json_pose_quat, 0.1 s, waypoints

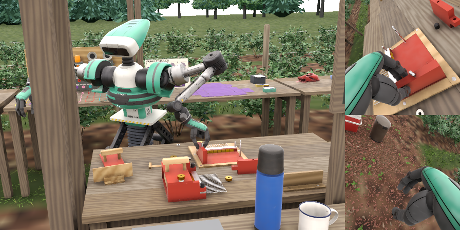R 436 -378 1013, 0 0 -100, 100 -9 0, 38, tips 15 20 124, 24 73 125, 6 73 125, -10 40 66, -22 39 59. L 258 514 904, 1 6 -100, 60 -80 -5, 10, tips 15 -34 124, 24 -59 126, 6 -59 125, -10 -43 56, -22 -42 51. Base. Camera 1686 1122 1505, -85 -45 -28, -46 89 -3
{"right": {"position": [0.436, -0.378, 1.013], "rotation": [0.001, -0.737, -0.676, -0.001], "gripper": 0.038, "thumb": [0.015, 0.020, 0.124], "index": [0.024, 0.073, 0.125], "middle": [0.006, 0.073, 0.125], "ring": [-0.010, 0.040, 0.066], "little": [-0.022, 0.039, 0.059]}, "left": {"position": [0.258, 0.514, 0.904], "rotation": [0.029, -0.949, -0.313, -0.015], "gripper": 0.010, "thumb": [0.015, -0.034, 0.124], "index": [0.024, -0.059, 0.126], "middle": [0.006, -0.059, 0.125], "ring": [-0.010, -0.043, 0.056], "little": [-0.022, -0.042, 0.051]}, "base": [0.000, 0.000, 0.000]}

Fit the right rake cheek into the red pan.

{"right": {"position": [0.435, -0.378, 1.012], "rotation": [0.001, -0.739, -0.674, -0.002], "gripper": 0.037, "middle": [0.006, 0.072, 0.125], "ring": [-0.010, 0.040, 0.065], "little": [-0.021, 0.039, 0.060]}, "left": {"position": [0.258, 0.514, 0.898], "rotation": [0.025, -0.949, -0.313, -0.014], "gripper": 0.000, "thumb": [0.018, -0.058, 0.114], "index": [0.021, -0.045, 0.121], "middle": [0.005, -0.048, 0.120], "ring": [-0.010, -0.042, 0.056], "little": [-0.022, -0.042, 0.050]}, "base": [0.000, 0.000, -0.001]}
